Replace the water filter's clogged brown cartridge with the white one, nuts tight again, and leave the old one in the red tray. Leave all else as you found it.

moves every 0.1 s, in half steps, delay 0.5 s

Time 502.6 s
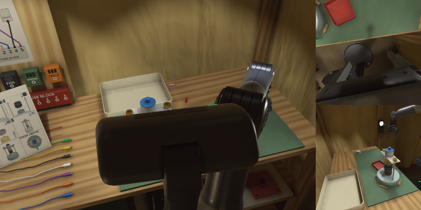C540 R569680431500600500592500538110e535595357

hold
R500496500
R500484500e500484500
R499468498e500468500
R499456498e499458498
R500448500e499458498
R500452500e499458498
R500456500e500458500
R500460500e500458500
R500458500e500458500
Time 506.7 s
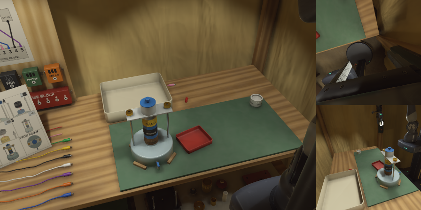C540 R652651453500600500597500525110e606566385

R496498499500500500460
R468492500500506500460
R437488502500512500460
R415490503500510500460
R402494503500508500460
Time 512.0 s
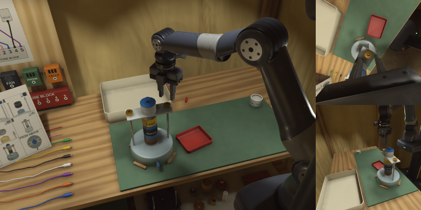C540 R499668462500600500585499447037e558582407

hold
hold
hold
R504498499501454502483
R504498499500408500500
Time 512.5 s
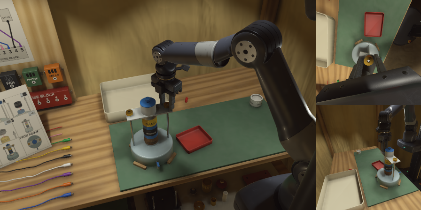C540 R499678462500600500573500432037e556585409

R504496499500394500500
R503496497500394500500
R503496497500392500500
R503496497500392500500
R504496499500394500490
R506496498500394500500
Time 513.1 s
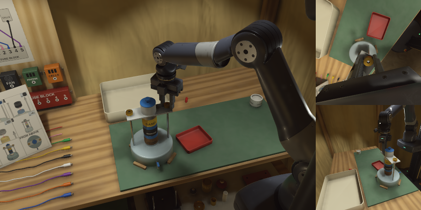C540 R499678462500600500591500460028e556585409

R506496498500392500500
R506496498499392498500
R506496498499392498500
R506496498500392500500
R506496500500394500500
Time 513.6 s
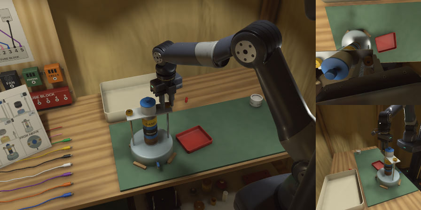C540 R498678462500600500588500548027e556585409

R506496500500394500500
R506496500502394499500
R506496500502392499500
R505496503502392499500
R505496503502394499500
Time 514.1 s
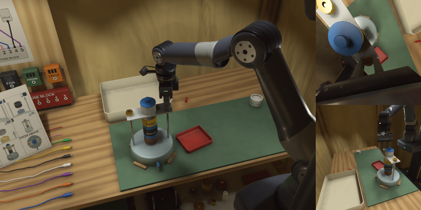C540 R498678462500600500495500600027e556585409

R505496503502392499500
R505496503502392499500
R505496503502394499500
R503496503502400499500
R503496503502438499500
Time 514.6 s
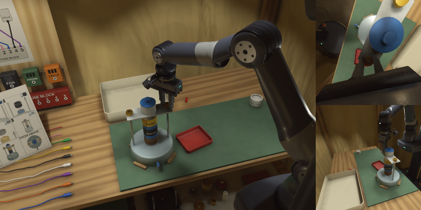C540 R498678462500600499412500548027e556585409

hold
hold
hold
R502498499500500500500
hold
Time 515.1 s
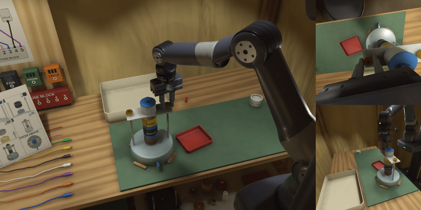C540 R499678462501600500412500452027e556585409

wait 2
R503498501500548500510
R503498501502594499507
R503498501502610499500
R504498499500608500500
R504498499500608500500
R502498499500610500500
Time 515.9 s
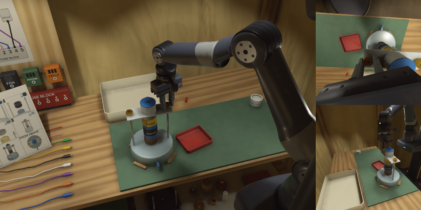C540 R499678462501600500415500447027e556585409

R502498499501610502500
R504498499501610502500
R504498499500610500500
R502498499500610500500
R502498499500610500500
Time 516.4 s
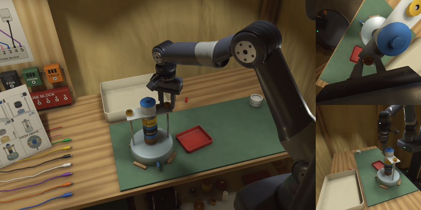C540 R499678462501600500411501545034e556585409

R504498499500610500500
R504498499500610500500
R502498499500610500500
R502498499501608502500
R503498497501610502500
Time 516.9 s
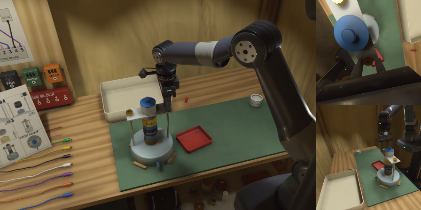C540 R499678462500600500485500599034e556585409

R503498497500610500500
R502498499500610500500
R502498499501608502500
R504498499501610502500
R504498499500608500500
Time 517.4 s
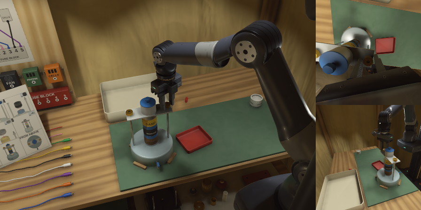C540 R499678462500600500583500555034e556585409

R502498499500608500500
R502498499500610500500
R502498499501610502500
R502498499501610502500
R504498499500610500500
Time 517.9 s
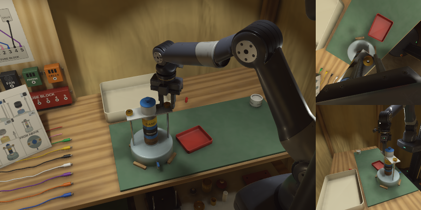C540 R499678462500600500589500455034e556585409

R504498499500610500500
R504498499500602500500
R502498499500562500500
R502498499500520500500
hold
